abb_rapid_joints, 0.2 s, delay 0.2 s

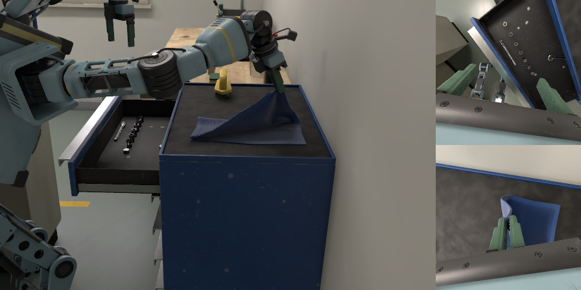R joints 131 62 -84 59 78 -86 17, 609 -616 250, 39 -17 -91, -38 -93 1, 7. L joints 152 0 -91 76 -56 97 -102, 426 -70 328, 0 0 -100, 0 -100 0, 110. Torso joints 399. Camera -463 -1467 654, 64 66 -40, 72 -69 1
T_ROB_R: MoveAbsJ [131.2,62.1,-83.6,58.7,77.6,-85.8,17.2], vmax, fine, tool0;
T_ROB_R: g_MoveTo 7.1;
T_ROB_L: MoveAbsJ [152.1,0.0,-91.1,76.2,-55.9,96.8,-102.0], vmax, fine, tool0;
T_ROB_L: g_MoveTo 110.0;
Set_torso [399.4];

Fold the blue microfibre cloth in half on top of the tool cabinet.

T_ROB_R: MoveAbsJ [131.0,63.4,-83.1,59.2,76.7,-85.0,19.5], vmax, fine, tool0;
T_ROB_R: g_MoveTo 0.4;
